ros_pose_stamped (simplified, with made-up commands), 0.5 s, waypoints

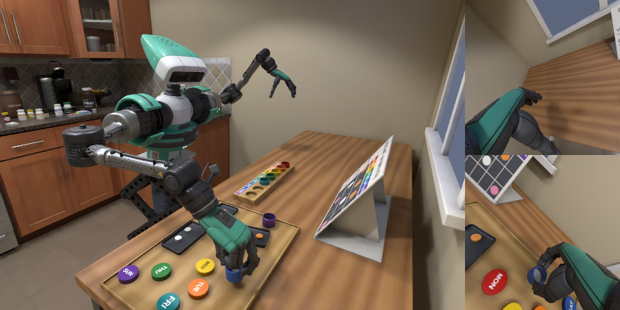R 594 -505 61, 0 0 -100, 100 4 0, 32, tips 15 23 124, 24 70 125, 6 71 125, -10 40 61, -21 39 55. L 431 420 309, 1 0 -100, -91 -42 -1, 96, tips 15 12 123, 21 -106 124, 4 -106 125, -13 -107 122, -28 -104 102. Base. Camera 776 -893 464, -41 85 -34, 90 43 0
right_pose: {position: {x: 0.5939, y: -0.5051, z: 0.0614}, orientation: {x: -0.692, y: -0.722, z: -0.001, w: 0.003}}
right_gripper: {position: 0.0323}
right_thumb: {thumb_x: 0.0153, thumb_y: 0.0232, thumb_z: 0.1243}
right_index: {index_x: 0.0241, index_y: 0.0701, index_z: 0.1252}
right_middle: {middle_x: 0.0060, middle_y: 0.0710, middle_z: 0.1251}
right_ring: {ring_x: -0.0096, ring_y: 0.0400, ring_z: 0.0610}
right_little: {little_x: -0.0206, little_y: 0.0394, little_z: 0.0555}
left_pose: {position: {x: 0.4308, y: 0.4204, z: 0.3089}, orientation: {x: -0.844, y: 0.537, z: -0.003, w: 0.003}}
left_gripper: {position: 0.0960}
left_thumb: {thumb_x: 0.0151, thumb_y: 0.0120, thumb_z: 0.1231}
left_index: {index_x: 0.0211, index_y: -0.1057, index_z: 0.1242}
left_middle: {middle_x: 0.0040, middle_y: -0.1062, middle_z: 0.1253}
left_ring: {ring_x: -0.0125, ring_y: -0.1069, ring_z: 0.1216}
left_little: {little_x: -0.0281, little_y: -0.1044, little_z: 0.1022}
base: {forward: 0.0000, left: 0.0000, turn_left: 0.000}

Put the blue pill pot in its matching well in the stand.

right_pose: {position: {x: 0.5678, y: -0.4048, z: 0.0920}, orientation: {x: -0.692, y: -0.722, z: 0.000, w: 0.002}}
right_gripper: {position: 0.0177}
right_thumb: {thumb_x: 0.0163, thumb_y: 0.0371, thumb_z: 0.1212}
right_index: {index_x: 0.0231, index_y: 0.0631, index_z: 0.1242}
right_middle: {middle_x: 0.0060, middle_y: 0.0640, middle_z: 0.1233}
right_ring: {ring_x: -0.0095, ring_y: 0.0409, ring_z: 0.0574}
right_little: {little_x: -0.0210, little_y: 0.0404, little_z: 0.0523}
left_pose: {position: {x: 0.4304, y: 0.4208, z: 0.3089}, orientation: {x: -0.844, y: 0.537, z: -0.003, w: 0.003}}
